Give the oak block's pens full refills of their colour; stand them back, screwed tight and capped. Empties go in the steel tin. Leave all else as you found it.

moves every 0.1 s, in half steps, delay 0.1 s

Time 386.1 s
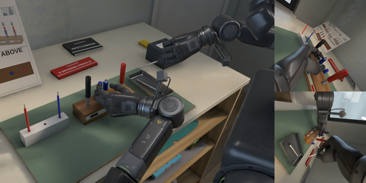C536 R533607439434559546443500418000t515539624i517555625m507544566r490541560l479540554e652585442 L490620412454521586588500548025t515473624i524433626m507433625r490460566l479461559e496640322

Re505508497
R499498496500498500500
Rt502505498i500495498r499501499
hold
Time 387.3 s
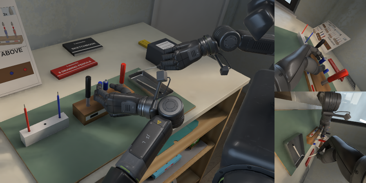C536 R534612438431555547444500417000t516539624i516555625m507544566r490542559l478540554e655586439 L490620412454521586588500548025t515473624i524433626m507433625r490460566l479461559e496640322

R506552492507500511500
R506548492506500509500
R502538493e505504497
R501528496502500501500
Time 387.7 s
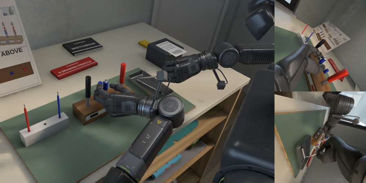C536 R535622438427548549444500417000t516539624i516555625m507544566r490542559l478540554e658586436 L490620412453521586588500548025t515473624i524433626m507433625r490460566l479461559e496640322

Rt500505499
hold
R497498497
hold
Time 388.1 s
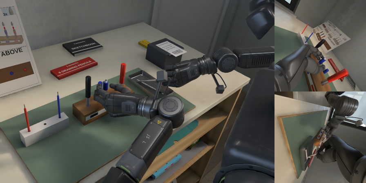C536 R535625438427547550444500417000t516539624i516555625m507544566r490542559l478540554e658586436 L490620412453521586588500548025t515473624i524433626m507433625r490460566l479461559e496639322

hold
R500498498
hold
hold
hold
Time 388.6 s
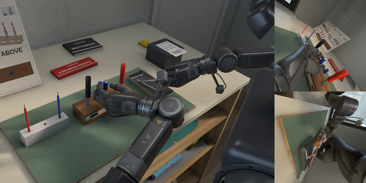C536 R535625438427547550444500417000t516539624i516555625m507544566r490542559l478540554e658586436 L490620412453521586588500548025t515473624i524433626m507433625r490460566l479461559e496639322

hold
hold
R497498497
R495498497
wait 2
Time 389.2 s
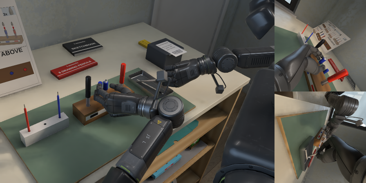C536 R535625438427547550444500417000t516539624i516555625m507544566r490542559l478540554e658586436 L490620412453521586588500548025t515473624i524433626m507433625r490460566l479461559e496639322

hold
Rt500503499i501497499
Rt500501500i500499500
Rt500499500i500501500
R500496498t500498500i499502500
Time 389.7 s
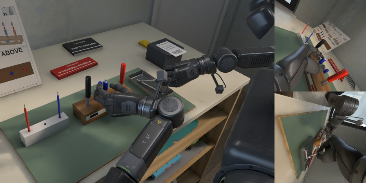C536 R535625438427547550444500417000t515538624i516556626m507544566r490542559l478540554e658586436 L490620412453521586588500548025t515473624i524433626m507433625r490460566l479461559e496639322

R500480498t500497500
R495458497495502495500t500497500i499503500
R482436501476508477500t500496500i500503500m500500502r500500501l500500501
R468422506456514457500i500503500m500500505r500498503l500500502
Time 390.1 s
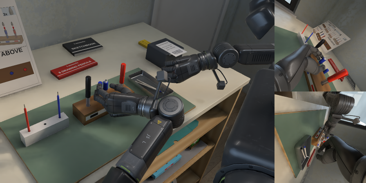C536 R534618438431555548442498419002t515534624i516558625m507544567r490542559l478540554e656586438 L490620412453521586588500548025t515473624i524433626m507433625r490460566l479461559e496639322

R455410511440520443500i500503500m500500505r500498504l500500503
R447406511430524433500m500500505
R439408503427526432500m500500502r500500502
R430414491430526435500m500500502r500500502l500500502e339432555 Le500500502
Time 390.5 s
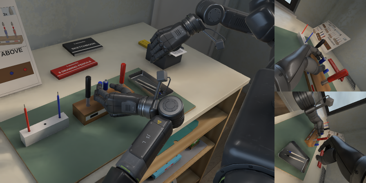C536 R526604439464590525430492429005t515533624i516561625m507544572r490540563l478540557e637580452 L490620412453521586588500548025t515473624i524433626m507433625r490460566l479461559e496639322

R415440466449526453500e357436530
R405466441470526472500r500500502e381448511
R400488422487526489500m500500501l501499501e396462504
R399498418497524497500e404464495
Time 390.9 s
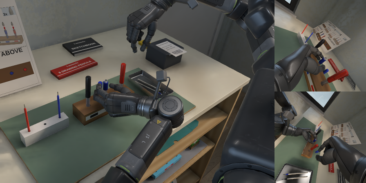C536 R510594430495600496416494446005t515533624i516561625m507544573r490540565l478540558e607568460 L490620412453521586588499548025t515473624i524433626m507433625r490460566l479461559e496639322

R400502416500522502500r500500501e404462487
R400502416501522504500l500499501e400464480
R399502416503522503500e400462471
R400502416503520503500e398462462
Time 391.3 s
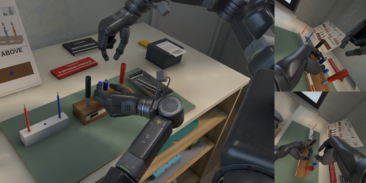C536 R489594414495600496409494460005t515533624i516561625m507544574r490540566l478539560e586560457 L490620412453521586588500548025t515473624i524433626m507433625r490460566l479461559e496640322

R400504416500520502500e395462450
R401506418500520502500
R411516425501518504500
R425528432501512504500
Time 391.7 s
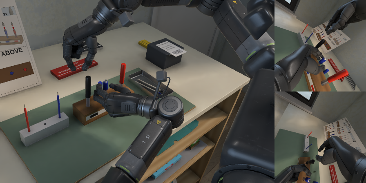C536 R469595397495600497404495473005t515533624i516561625m507544574r490540566l478539560e564552447 L490620412453521586588499548025t515473624i524433626m507433625r490460566l479461559e496640322

R446528450501508504500
R465522468
R483510484
R496504493
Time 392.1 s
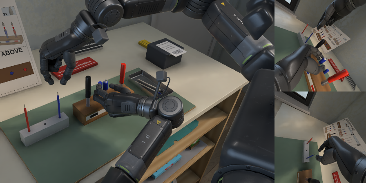C536 R459600388494600498403494478005t515533624i516561625m507544574r490540566l478539560e551552438 L490620412453521586588499548025t515473624i524433626m507433625r490460566l479461559e497639322

hold
hold
hold
hold
hold
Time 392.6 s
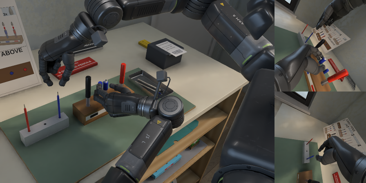C536 R459601388494600498403493478005t515533624i516561625m507544574r490540566l478539560e551552438 L490620412454521586588500548025t515473624i524433626m507433625r490460566l479461559e497639322

hold
hold
R504498499
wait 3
R501514496502502500500e497498497
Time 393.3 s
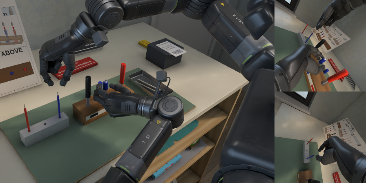C536 R459601388494600498403493478005t515533624i516561625m507544574r490540566l478539560e551552438 L490620412454521586588500548025t515473624i524433626m507433625r490460566l479461559e497639322

R503530495e495502497
R503542497
R504544499
R502538500
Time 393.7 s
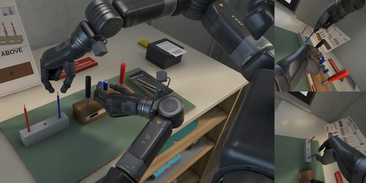C536 R459607387494600499403494479005t515533624i516561625m507544574r490540566l478539560e550553438 L490620412453521586588500548025t515473624i524433626m507433625r490460566l479461559e497640322

R501528498
R501514496
hold
R501498498
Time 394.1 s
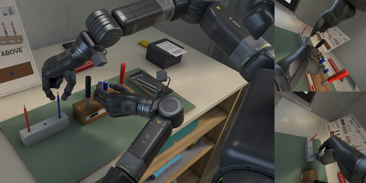C536 R459613387494600499403494479005t515533624i516561625m507544574r490540566l478539560e550556439 L490620412453521586588500548025t515473624i524433626m507433625r490460566l479461559e497640322

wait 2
Rt500505500i500496500
hold
Rt500505500i500495500
Rt500505500i501495500
Rt500504500i501495500
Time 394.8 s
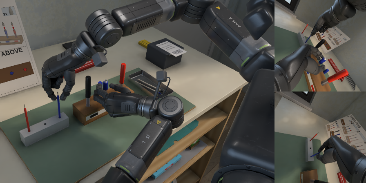C536 R459613388494600499403494479000t515537624i516558625m507544574r490540566l478539560e550556439 L490620412454521586588500548025t515473624i524433626m507433625r490460566l479461559e497640322

Rt499501500i500498500
Rt500505498i500495498m500500499r500501499l501501499
Ri501494497m500500497r500500497l501500497
Rt501508498i501493498
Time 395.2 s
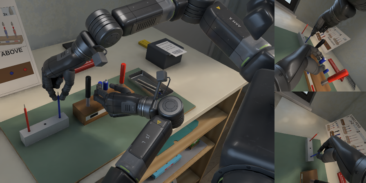C536 R459612388494600499403494479000t515538625i516556626m507544574r490540566l478539560e550556439 L490620412454521586588500548025t515473624i524433626m507433625r490460566l479461559e497640322

Rm500500497r500500497l501500497
Rm500500497r500500497l501500497
Rm500500497
hold
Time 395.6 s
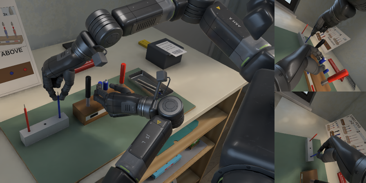C536 R459613388494600499403494479000t515539625i516555626m507544570r490540562l479539555e550556439 L490620412454521586588500548025t515473624i524433626m507433625r490460566l479461559e497640322

R501496498m500500497r500501498l500501499
R501482498
R500464498
R500440498e504474491
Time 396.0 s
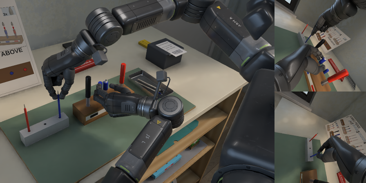C536 R459611388494600499403494479000t515539625i516555626m507544566r490540560l479540554e550556439 L490620412454521586588499548025t515473624i524433626m507433625r490460566l479461559e497640322

R501422498r500501499l500501499e508466490
R501402498e507462486
R501392498e507466486
R502386500500498500500e506462482
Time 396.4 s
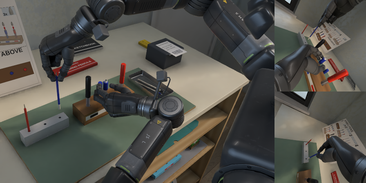C536 R459594388494600499403494479000t515539625i516555626m507544566r490541559l478541553e552549437 L490620412453521586588500548025t515473624i524433626m507433625r490460566l479461559e497639322

R510392506500492500500
R537422526500470500500
R567458551500446498500
R582484570500432498500
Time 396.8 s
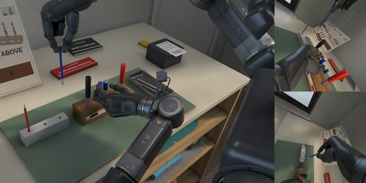C536 R464576391494600498406494465000t515539625i516555626m507544566r490541559l479541553e555545437 L490620411454521586588499548025t515473624i524433626m507433625r490460566l479461559e497639322

R586496573500426498500e547556554
R588502571500424500500
R584506565500428500500
R564522550500444498500
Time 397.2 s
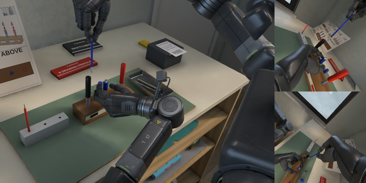C536 R481575406495600495435493424000t515539625i516555626m507544566r490541559l479541553e564555448 L490620412454521586588500548025t515473624i524433626m507433625r490460566l479461559e496640322

R541542531500464498500
R520548514501482498500
R507540502
R501522498e505506503
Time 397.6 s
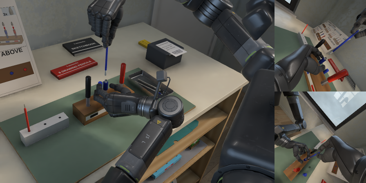C536 R489583412497600495454494412000t515539625i516555626m507544566r490541559l479541553e568564453 L490620412454521586588500548025t515473624i524433626m507433625r490460566l479461559e496640322

hold
hold
hold
Rt502507498
Rl501499500
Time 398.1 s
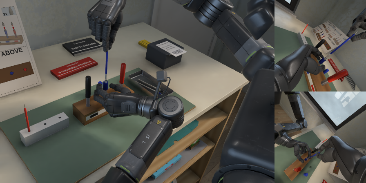C536 R489585412497600495454494411000t515539625i516555626m507544566r490541559l479541553e568564453 L490620412454521586588500548025t515473624i524433626m507433625r490460566l479461559e496640322

hold
hold
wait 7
R501500498
R501502498
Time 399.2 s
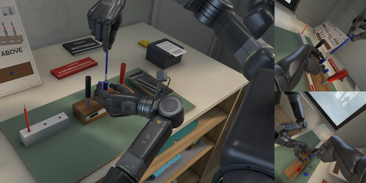C536 R489585412497600495454494412000t516539625i516555626m507544566r490541559l479540553e568564453 L490620412454521586588500548025t515473624i524433626m507433625r490460566l479461559e496640322

R500504498
R500504498
R501504498
R501504498
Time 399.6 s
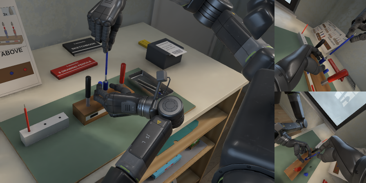C536 R489586412497600495454494411000t516539625i516555626m507544566r490541559l479540553e568565453 L490620412454521586588500548025t515473624i524433626m507433625r490460566l479461559e496640322

hold
hold
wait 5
R501510498
R501524498
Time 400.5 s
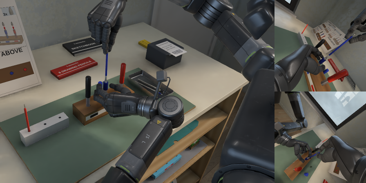C536 R489586412497600495454494412000t516539625i516555626m507544566r490541559l479540553e569565453 L490620412454521586588500548025t515473624i524433626m507433625r490460566l479461559e496640322

R501536498
R501542498
R501552498
R501558498e508524506
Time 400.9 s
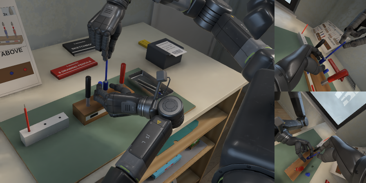C536 R489593412497600495454494412000t516539625i516555626m507544566r490541559l479540553e570569454 L490620412454521586588500548025t515473624i524433626m507433625r490460566l479461559e496640322

R500558498e508524506
R501552498e505522505
R501542498
R501528498
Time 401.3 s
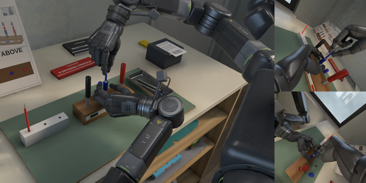C536 R489606413498600495454494412000t516539625i516555626m507544566r490541559l479540553e571574456 L490620412454521586588500548025t515473624i524433626m507433625r490460566l479461559e496640322

R501516498
hold
hold
Rt501505499i501495499
